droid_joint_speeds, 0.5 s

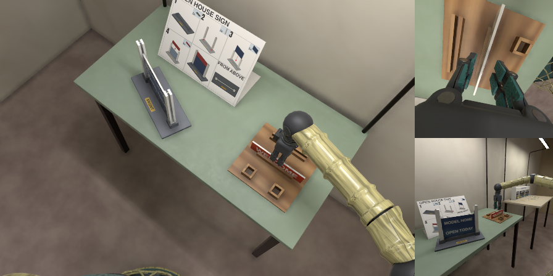R joints 137 73 37 112 -81 -79 -23, 630 -494 103, 0 0 -100, -82 58 0, 40. Torso joints 554. Camera 161 -236 1237, 41 0 -91, 5 -100 2

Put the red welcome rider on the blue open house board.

[-0.02, 0.00, -0.02, 0.00, -0.01, 0.04, 0.00, 0.64, 0.000]
